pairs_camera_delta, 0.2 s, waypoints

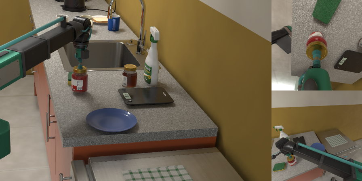R -244 -99 1982, -8 91 40, 71 -23 67, 0. Camera 831, 7 -92 -40

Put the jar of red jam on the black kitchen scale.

position x=+2 y=-22 z=-10 rotation rx=+0.1 ry=+0.0 rz=+0.0
